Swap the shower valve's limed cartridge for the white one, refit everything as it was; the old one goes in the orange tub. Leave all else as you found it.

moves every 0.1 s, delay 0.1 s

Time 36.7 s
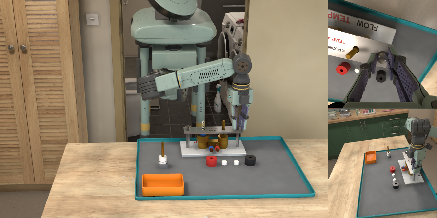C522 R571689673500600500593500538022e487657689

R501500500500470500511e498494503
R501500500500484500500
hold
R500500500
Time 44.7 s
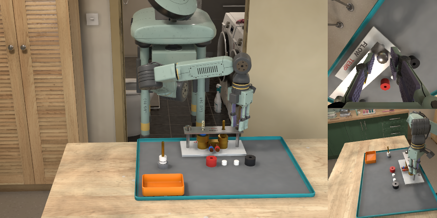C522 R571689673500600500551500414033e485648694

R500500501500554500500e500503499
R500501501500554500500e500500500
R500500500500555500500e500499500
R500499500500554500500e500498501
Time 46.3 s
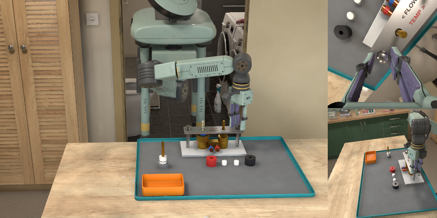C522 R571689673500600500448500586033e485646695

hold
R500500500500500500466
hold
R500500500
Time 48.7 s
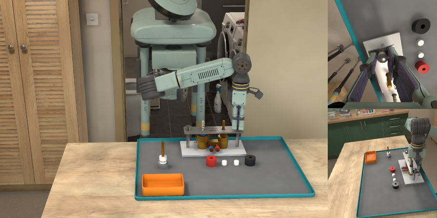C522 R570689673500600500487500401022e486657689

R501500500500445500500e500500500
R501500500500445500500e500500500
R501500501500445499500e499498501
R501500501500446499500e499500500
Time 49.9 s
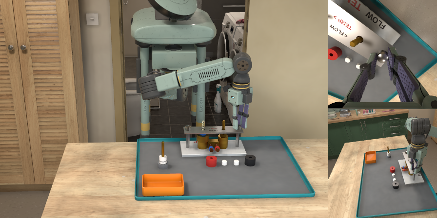C522 R571688673500600499575500566023e487656689

hold
hold
R500500501501500500511
hold
hold
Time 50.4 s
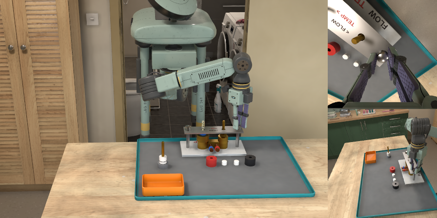C522 R571688673500600500572500569023e487657689

hold
hold
hold
R500500500500513500500
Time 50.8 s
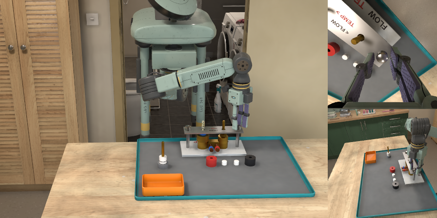C522 R571688673500600500572500569034e487657689

R500500500500535500500
R500500500500549500500
R500500501500552500500
R499500500500553500500
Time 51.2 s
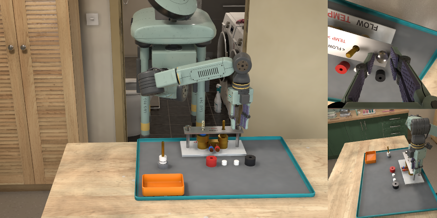C522 R571689673500600500599500511034e486651692

R499500500500554500500e497488507
R500500500500554500500e499494504
R500500500500555500500e499501500
R500500500500553500500e499499501
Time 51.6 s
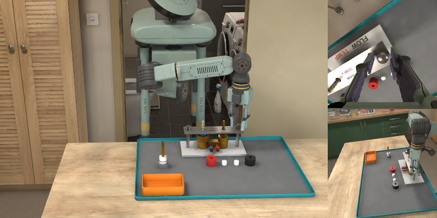C522 R571689673500600500582500442034e485647694

R500500501500554500500e500500500
R500499501500554500500e500502499
R500500500500554500500e500501499
R500500500500554500500e500499500
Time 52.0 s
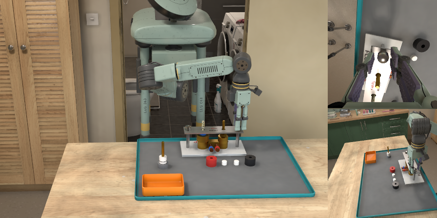C522 R571688673500600500513500401034e485648694

R501500500500555500500e500499501
R501500500500555500500e500503499
R500500500500555500500e499499501
R500500500500553500500e499499500
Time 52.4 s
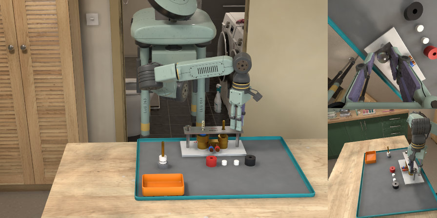C522 R571689673500600500435500424034e485648694

R500500500500553500500e500499500
R501500500500554500500e500502499
R500500500500554500500e500498501
R500500500500554500500e500500500
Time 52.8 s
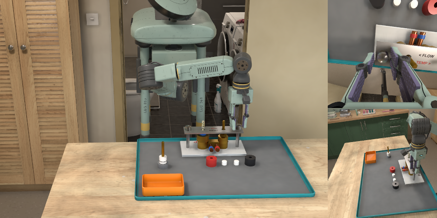C522 R571688673500600500400500497034e485648694

R500500500500553500500e500502499
R500500499500554500500e500501500
R500500499500555500500e500499501
R500500500500542500500e500504498
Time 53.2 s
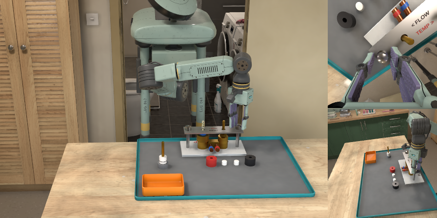C522 R571688673500600500430500571034e485648694

R500500500500519500500
hold
hold
R500500500500500500466
hold
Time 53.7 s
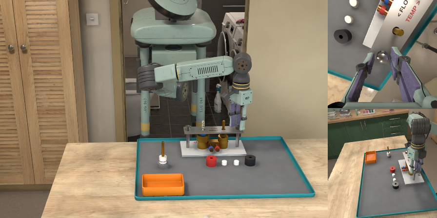C522 R571688673500600500452500588034e485648693

hold
hold
hold
hold
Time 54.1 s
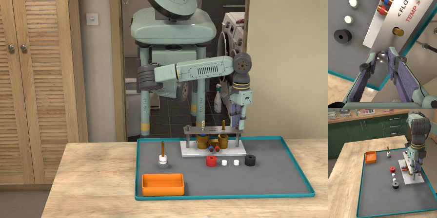C522 R571689673500600500452500588023e485648693

hold
hold
R500500501500487500500
R500499501500465500500
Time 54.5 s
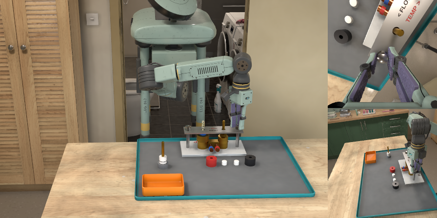C522 R571689673500600500452500588022e485648693

R500499501500450500500
R500499501500446500500e504521490
R500499501500446500500e503515493
R500499501500446500500e501504498
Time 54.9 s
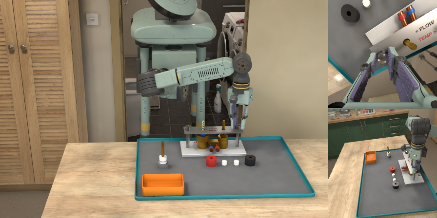C522 R571689673500600500405500531022e487656690

R500499501500445500500e500499500
R500499501500445500500e500499500
R500499501500446500500e500499500
R500499501500446500500e500498501
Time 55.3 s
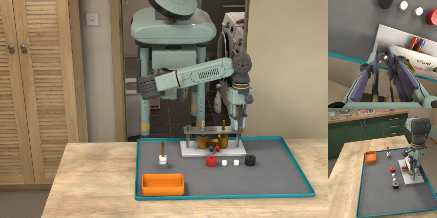C522 R571689673500600500413500450022e486656689

R500499501500446500500e500499501
R500498501500445500500e500498501
R500498501500446500500e500499500
R500498501500447500500e500499500
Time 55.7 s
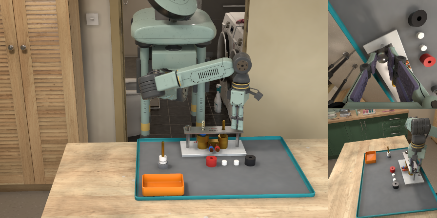C522 R571688673500600500478500402022e486656690

R500498500500446500500
R500498500500445500500e499499501
R500498500500445500500
R500498501500446500500e500497501
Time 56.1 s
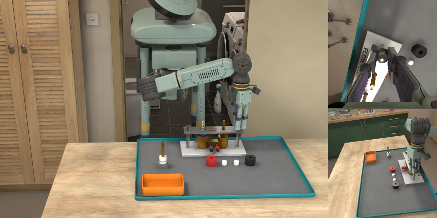C522 R571688673500600500557500418022e487657689

R500498501500446500500e500497501
R500498501500446500500e499496502
R500498500500445500500e501500500
R500498500500446500500e500498501
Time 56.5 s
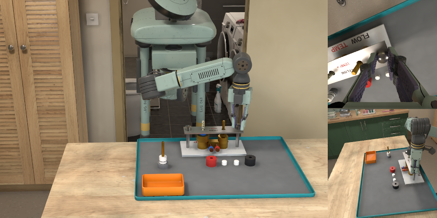C522 R571688673500600500597500476022e487656690

R501499500500446500500e500501500
R500499500500445500500e499498501
R500500500500459500500
R500500500500480500500
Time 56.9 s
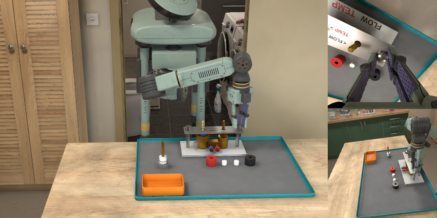C522 R571688673500600500584500555022e487656690

R500500500500495500500
R500500500
hold
R500496500
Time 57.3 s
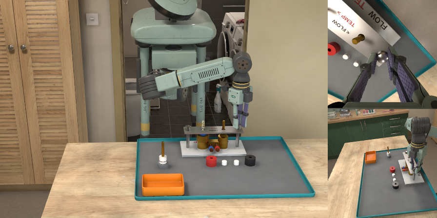C522 R571688673500600500572500569022e487656689

R500490500
R500489500
R500494500
hold
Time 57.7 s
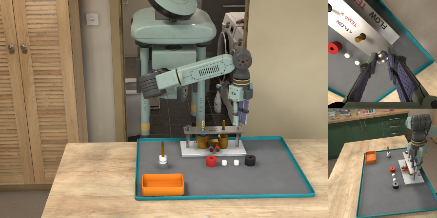C522 R571684673500600500572500569022e488655690

R500500500
hold
R502498500500510500500
R507494500500528500500e504484506
R511493501500542500500e507477509
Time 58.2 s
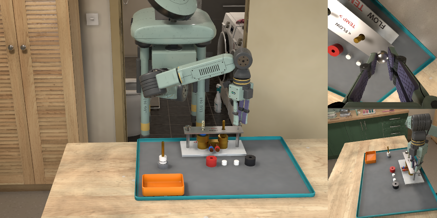C522 R572684673500600500580500559022e488654690

R512498501500548500500
R512503500500550500500e508489504
R512505500500551500500e509497499
R512506501500552500500e509500498
